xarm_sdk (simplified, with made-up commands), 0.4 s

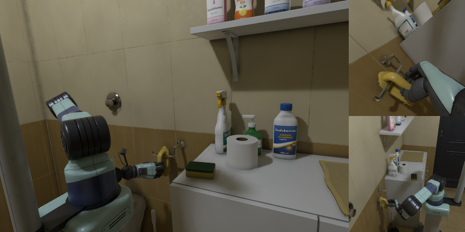R 460 46 698, 98 -2 -19, 0 -100 9, 21, tips 15 27 124, 22 64 126, 4 63 126, -12 61 122, -28 60 109. Camera -369 -526 1148, 85 48 -20, 48 -88 -6
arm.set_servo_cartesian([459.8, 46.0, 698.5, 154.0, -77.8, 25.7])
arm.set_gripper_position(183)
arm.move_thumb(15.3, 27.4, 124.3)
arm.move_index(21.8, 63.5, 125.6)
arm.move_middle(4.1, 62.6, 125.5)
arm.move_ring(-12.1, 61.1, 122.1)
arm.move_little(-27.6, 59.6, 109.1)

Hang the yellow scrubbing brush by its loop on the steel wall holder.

arm.set_servo_cartesian([459.9, 46.2, 698.2, 154.1, -77.7, 25.5])
arm.set_gripper_position(200)
arm.move_thumb(15.6, 25.2, 124.3)
arm.move_index(21.7, 65.7, 125.6)
arm.move_middle(4.1, 64.6, 125.6)
arm.move_ring(-12.2, 63.1, 122.1)
arm.move_little(-27.6, 61.6, 109.1)
